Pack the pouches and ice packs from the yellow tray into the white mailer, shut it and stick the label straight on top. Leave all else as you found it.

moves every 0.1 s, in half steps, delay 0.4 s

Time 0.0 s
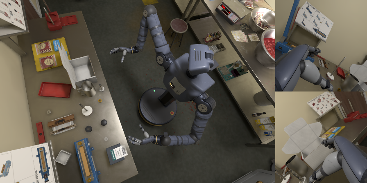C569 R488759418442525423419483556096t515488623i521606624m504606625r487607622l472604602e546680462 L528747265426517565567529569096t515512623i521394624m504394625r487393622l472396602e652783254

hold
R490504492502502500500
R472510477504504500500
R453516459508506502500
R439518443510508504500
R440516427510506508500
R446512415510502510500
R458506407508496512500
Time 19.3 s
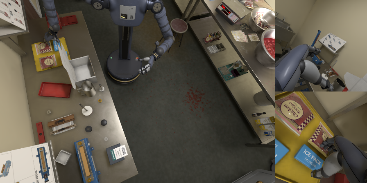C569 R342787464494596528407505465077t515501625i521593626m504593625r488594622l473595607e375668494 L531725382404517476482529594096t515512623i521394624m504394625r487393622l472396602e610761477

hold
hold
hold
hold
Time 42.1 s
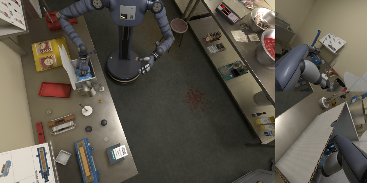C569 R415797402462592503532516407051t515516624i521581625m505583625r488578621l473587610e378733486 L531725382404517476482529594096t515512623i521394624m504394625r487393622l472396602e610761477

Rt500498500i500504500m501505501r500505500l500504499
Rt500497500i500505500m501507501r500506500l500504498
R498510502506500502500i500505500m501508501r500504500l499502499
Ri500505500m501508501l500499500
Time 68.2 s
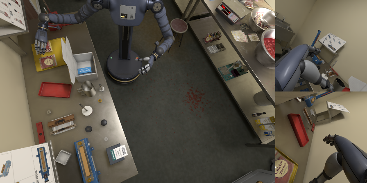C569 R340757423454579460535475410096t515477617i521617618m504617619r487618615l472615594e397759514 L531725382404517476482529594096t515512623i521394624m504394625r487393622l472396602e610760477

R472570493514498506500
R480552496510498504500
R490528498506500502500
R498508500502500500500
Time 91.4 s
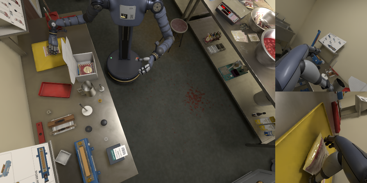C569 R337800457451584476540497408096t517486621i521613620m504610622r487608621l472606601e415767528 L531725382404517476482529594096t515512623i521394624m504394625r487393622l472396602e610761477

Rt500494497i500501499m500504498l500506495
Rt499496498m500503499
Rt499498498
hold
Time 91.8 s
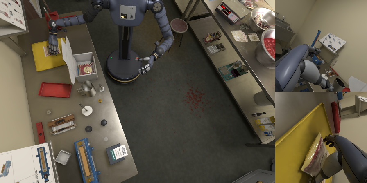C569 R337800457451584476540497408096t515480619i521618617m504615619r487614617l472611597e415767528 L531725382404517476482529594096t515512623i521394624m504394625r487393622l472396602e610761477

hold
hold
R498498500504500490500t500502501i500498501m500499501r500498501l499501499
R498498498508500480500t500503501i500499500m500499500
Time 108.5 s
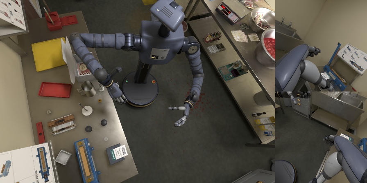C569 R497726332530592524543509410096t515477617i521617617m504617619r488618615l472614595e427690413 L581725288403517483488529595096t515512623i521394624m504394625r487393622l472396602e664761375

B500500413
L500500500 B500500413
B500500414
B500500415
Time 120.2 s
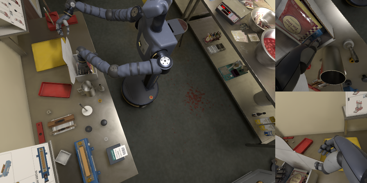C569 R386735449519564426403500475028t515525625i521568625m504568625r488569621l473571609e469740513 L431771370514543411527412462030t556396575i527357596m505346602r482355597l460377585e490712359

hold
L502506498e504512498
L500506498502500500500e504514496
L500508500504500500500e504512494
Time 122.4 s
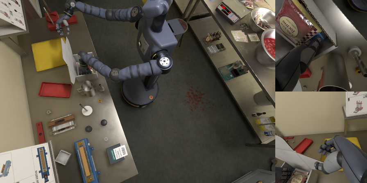C569 R386735449519564426403500475028t515525625i521568625m504568625r488569621l473571609e469740513 L430778371511552415529417452030t556396575i527357597m504345600r482355597l460377585e492718356

L506500494488498502500m499504505
L502508496m499504505
L500512500
L500512500
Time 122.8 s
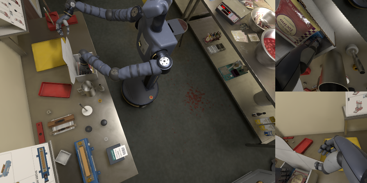C569 R386735449519564426403500475028t515525625i521568625m504568625r488569621l473571609e469740513 L432776371512545411530413460032t556396575i527357597m505342597r482355597l460377585e491717357

L502512498500500498500
hold
L498512496500500498500
L498512498502500498500
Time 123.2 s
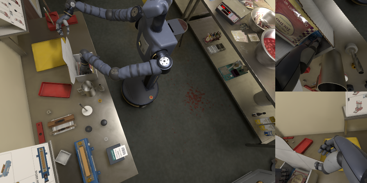C569 R387735449519564426403500475028t515525625i521568625m504568625r488569621l473571609e469740513 L432777371512543410531413462029t556396575i527357597m504348603r482355597l460377585e491718357

L500512498504500498500m501497496
L500512500504502500500m501496495
L498514500504502500500m502495494
L498512502506502500500m502493492
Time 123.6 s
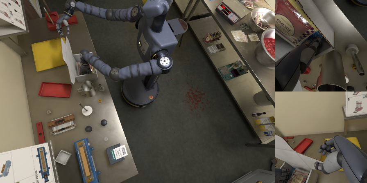C569 R387735449519564426403500475028t515525625i521568625m504568625r488569621l473571609e469740513 L432777371511546412531414459028t556396575i527357597m504350605r482355597l460377585e492718356

L498512504506502498500m501491491
L498512504506502498500m501490490
L498514506506502500500
L498514506506502500500m502489487
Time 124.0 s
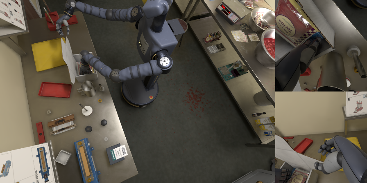C569 R387735449519564426403500475028t515525625i521568625m504568625r488569621l473571609e469740513 L431778371509550414532417455027t556396575i527357597m504352607r482355597l460377585e492719353

L498514506506502498500m503489485
Lm504489485
Lm504492489
hold
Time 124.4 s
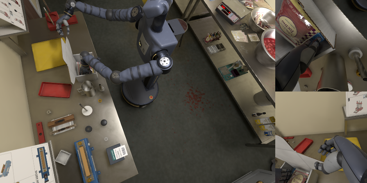C569 R387735449519564426403500475028t515525625i521568625m504568625r488569621l473571609e469740513 L431779372507555417533420450028t556396575i527357597m503350606r482355597l460377585e493719351

Lm505497496
L502504502m505494490
L502496500m505497495
L502486498492500492500m505494490
L502478498484498484500m504498495
L502476498480496480500m499499498
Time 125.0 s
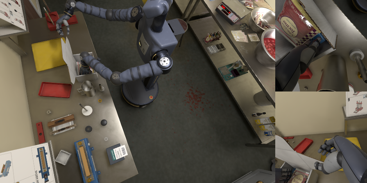C569 R387735449519564426403500475028t515525625i521568625m504568625r488569621l473571609e469740513 L431780372507557418534421448030t556396575i527357597m503347603r482355597l460377585e493720350

L502484496482496480500m497502502
L502496494486498486500
L500508496m498501500
L500516498m499501500
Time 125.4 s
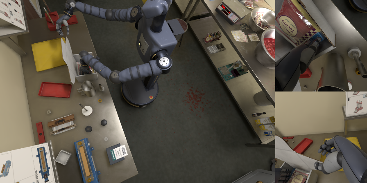C569 R386735449519564426403500475028t515525625i521568625m504568625r488569621l473571609e469740513 L431776371512550414528415454031t556396575i527357597m508344600r482355597l460377585e491717357

L502518498500500500500m499498497
L502518496
hold
L500516494m501495493
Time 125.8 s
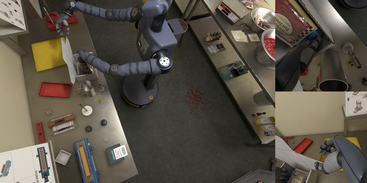C569 R386735449519564426403500475028t515525625i521568625m504568625r488569621l473571609e469740513 L431776370517542411521410462028t556396575i527357597m505349605r482355597l460377585e491717363

L498516498500500498500m501494492
L498516500500500498500m500493491
L500516502500500498500m500492489
L500516504500500498500m499491487
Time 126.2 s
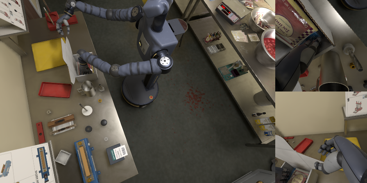C569 R387735449519564426403500475028t515525625i521568625m504568625r488569621l473571609e469740513 L431777371516544412522411460027t556396575i527357597m504352608r482355597l460377585e491718363

L498516506502500498500m499490485
L498518506502500498500m500488483
L498516506502500498500m500484480
L498512508502500498500m500482480
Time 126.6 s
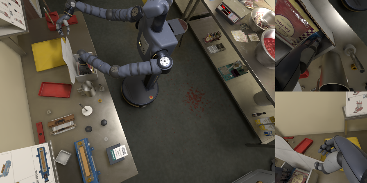C569 R387735449519564426403500475028t515525625i521568625m504568625r488569621l473571609e469740513 L431777371515547413523413457026t556396575i527357597m505355611r482355597l460377585e491718361

Lm499480479
Lm500480478
Lm501480477
hold
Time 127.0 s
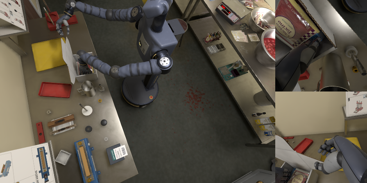C569 R387735449519564426403500475028t515525625i521568625m504568625r488569621l473571609e469740513 L431778372515549414523414454024t556396575i527357597m504358609r482355597l460377585e491719361

L500506502m501481477
L502492498
L504468496494500498500m502484479
L506438496488500502500m502497496e494464486
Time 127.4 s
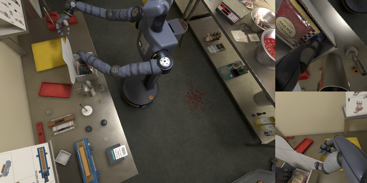C569 R387735449519564426403500475028t515525625i521568625m504568625r488569621l473571609e469740513 L431778372515550415524414454026t556396575i527357597m504353605r482355597l460377585e491718361

L510416496488500502500m501503506e494450482
L510410498m500510516
L506408500498498500500m499509514
L502408498e500442486
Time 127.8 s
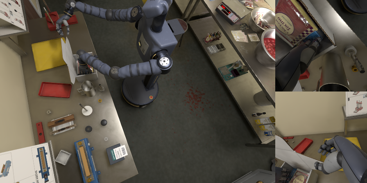C569 R386735449519564426403500475028t515525625i521568625m504568625r488569621l473571609e469740513 L431773372515548414523413456036t556396575i527357597m505334583r482355597l460377585e491715358

L506414490502500502500m499504505e503436472
L514424476506502506500m500502502e509436452
L521444466508502508500e521450434
L523468460510500508500e523470434
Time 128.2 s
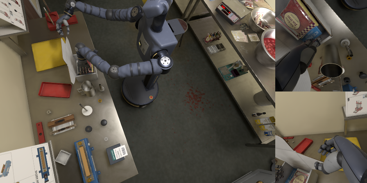C569 R387735449519564426403500475028t515525625i521568625m504568625r488569621l473571609e469740513 L432754371514545412525412459031t556396575i527357597m505344599r482355597l460377585e490704355

L517490470508500506500e521492448
L506498486
hold
L500502502
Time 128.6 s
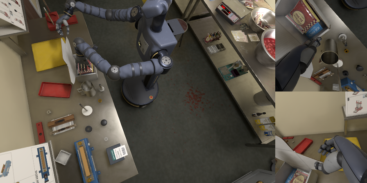C569 R386735449519564426403500475028t515525625i521568625m504568625r488569621l473571609e469740513 L435740366511549414528415455030t556396575i527357597m504347602r482355597l460377585e493693343

hold
Lt503502501i500502502m500500501
Lt519519511i498509510m500506506r500502502l500500501
Lt521548530i496520519m500518515r502511510l502502503
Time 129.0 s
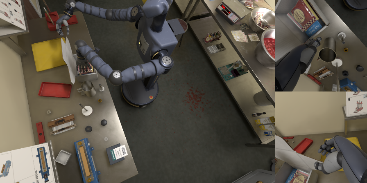C569 R386735449519564426403500475028t515525625i521568625m504568625r488569621l473571609e470740513 L437739363510552415530417453030t556396575i527357597m504347602r482355597l460377585e494693340

Lt500576544i496527521m500534520r504524519l505508510
Lt456590540i496527517m500535516r504530519l509515515
Lt445571522i498519510m500525509r503521512l510516514
Lt458541505m500515503r502516506l507511508
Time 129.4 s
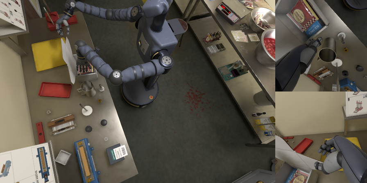C569 R386735449519564426403500475028t515525625i521568625m504568625r488569621l473571609e470740513 L437739363510552415530417453034t567405580i526362603m504350606r482356599l460377585e494693340

Lt482519497l503504503
Lt489508498
Rt504502500i500505501m500501500
Rt528515497i501524501m500513504r499505501l499500500
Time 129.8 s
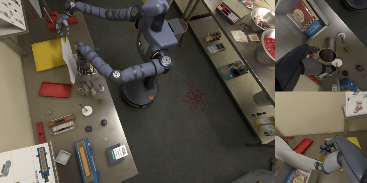C569 R386735449519564426403500475028t515525625i521568625m504568625r488569621l473571609e470740513 L437739363510552415529417453095t530501626i521392623m504388625r487387619l470393600e494693340

Rt547534485i503548492m500542503r498520503l497508500 Lt499500500
Rt546551469i504558480m500569487r497546497l492526494
Rt521559457i504550472m500565476r496560484l489542483
Rt495549461i503526481m501541476r497552475l492537481
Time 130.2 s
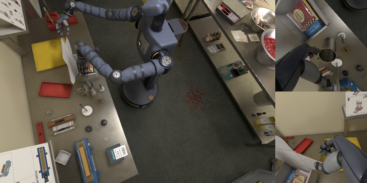C569 R386735449519564426403500475029t518526625i521571626m504569625r488569622l473571609e470740513 L437739363510552415530417453096t515513623i521394624m505394626r488393621l472395602e494693340

Rt485528478i502511489l495525482
Rt491509494i501505495m500507493r499512489
Rt494503500r499505495l499505494
R508498500502498502500t497501501 L500498500504496502500t500492501i500512501m499508499r500509500l500506503
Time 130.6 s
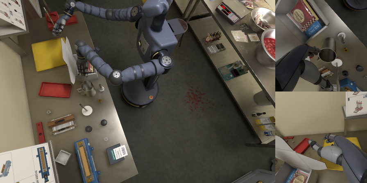C569 R386735449519564426403500475039t571585588i526636604m504642612r484624615l463605600e470740513 L437739363510552415530417453096t515512623i521394624m505394626r488393621l472395602e494693340

R520496502506492506500r500501499l500501499 L498496498508492504500t500488501i500515501m499512499r500513500l500509505
R532492503510486512500t499501499 L496496496514486506500t500487501i500514500m500512500r500512500
R544488501514480516500 L496494496520480508500t500487500i500512500m500513501r500513500l500506503
R550488501516476516500t501500499r500500499 L496494494524476510500t500487500i500513500m500513500r500513500l501509503
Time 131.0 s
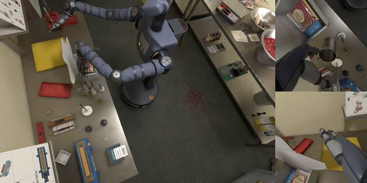C569 R386735449519564426403500475031t557603575i527644597m504653602r482645598l460622586e470740513 L437739363510552415530417453096t515512623i521395624m504394625r488394621l472395602e494693339

R552490501516474516500r500501499 L496494492524474510500t500488500i500513500m500512500r500512500l501511502
R550490499514472516500t500499500r500500499 L494494494524474508500t500488500i500512500m500512500r500512500l500511501
R550492497514472516500t499500500r500499500 L494492494524474508500t500489500i500511500m500512500r500512500l500513500
R548496495516472516500r500499501 L494490494524474508500t500490500i500505500m500512500r500511500l500512500
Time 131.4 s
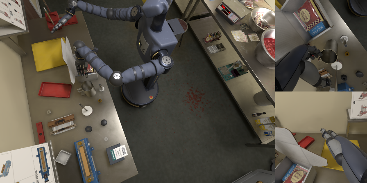C569 R394734450521572434407494464030t556604574i527644597m504654602r482645598l460623585e472739517 L436739363517562423540425448068t515496624i521414625m504410625r488411621l472405607e495694336

R546496493516470514500 L494490492524474508500t500492500i500504500m500505500r500505500l500506500
R544498489516470512500 L494490492524474508500t500498500m500504500r500503500l500505500
R542500485514472512500 L494492492524474508500i500501500m500501500
R538504483514472512500 L494490492524474506500t500495499i500503499m500503499l500503500
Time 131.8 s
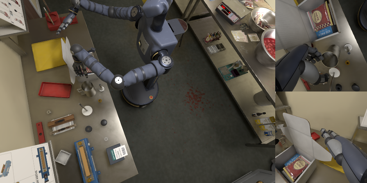C569 R405732450523581447417488445030t556603574i527644597m504654602r482644597l460623585e474738520 L435738362526576440555437445038t515481624i521430625m504426625r488427621l472422609e498696331

R536508481516470512500 L494490492524474506500t500498500i500501500m500501500
R533512475516470512500 L492488492524474508500t500495499i500503500m500501500
R529518469516470512500 L494488492526474509500t500501500i500498500m500499500
R523524460516472512500 L494488490526474509500i500499500e523508470
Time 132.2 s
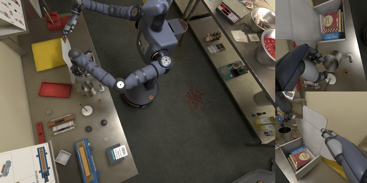C569 R414733447525589462432488428030t555604574i527644597m504654602r482645598l460623585e473736521 L434736362531586460569451446031t515477624i521432625m504431625r488431621l472428609e500698326

R517528456518472512500 L492490490526476509500i500498500
R513530454518472512500 L492488490526476509500
R509530454516472512500 L492490490526476507500
R507532454516472512500 L490492488526476507500
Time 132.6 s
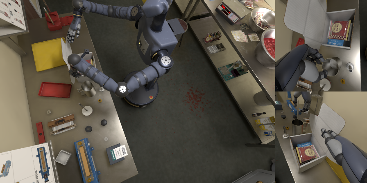C569 R420736442523595478451492413030t555604574i527644597m504654602r482645598l460623585e469736516 L432734361532593483581464453026t515473624i521433625m504432625r488431621l472429609e504701321

R505530454518472512500 L488494486526476507500
R501528456518472512500 L486494486526474509500
R499528458518472512500 L486494486526474509500
R497528460518472512500 L484496484526474507500
